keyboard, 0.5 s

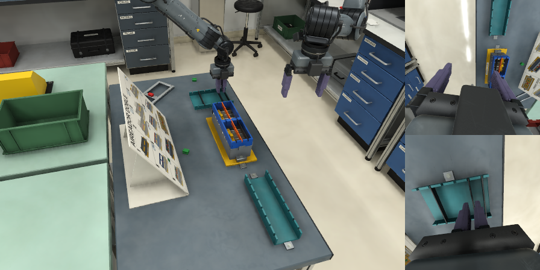R 91 726 1110, 0 100 0, 97 0 25, 14. L 301 477 722, 0 100 0, -100 0 -5, 94. Base. Camera 1631, 1 67 74, 100 -1 0

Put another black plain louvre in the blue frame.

R> f29 w3
